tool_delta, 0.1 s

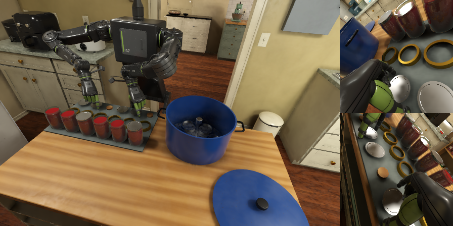R -406 568 818, 1 100 1, 50 0 -87, 56, tips 15 -1 124, 15 95 125, 6 44 74, -10 40 66, -22 39 59. L -165 570 762, 1 100 -1, -50 2 87, 56, tips 15 2 124, 15 -95 125, 6 -44 74, -10 -40 66, -21 -39 59. Base. Camera 596, 3 60 80, 100 -5 0

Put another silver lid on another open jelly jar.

R500500501500500500496t500506500i500494500m500500499r500500500l500500500 L500500500500500500496t500494500i500506500m500500499r500500500l500500500 B500500500
